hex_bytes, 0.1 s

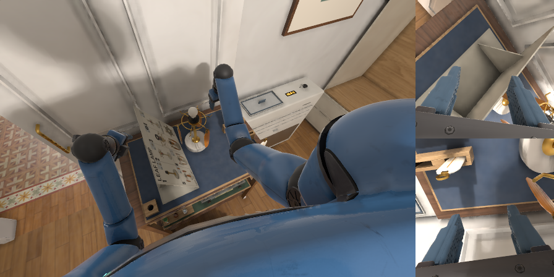R 51 646 628, -5 98 21, -88 6 -47, 60. L -322 558 329, -13 84 53, 43 -44 79, 64. Base. Camera 1757, 0 84 54, 100 0 0

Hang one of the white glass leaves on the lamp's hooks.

8207B58177FC80AA265C7800800800800800800515800800800
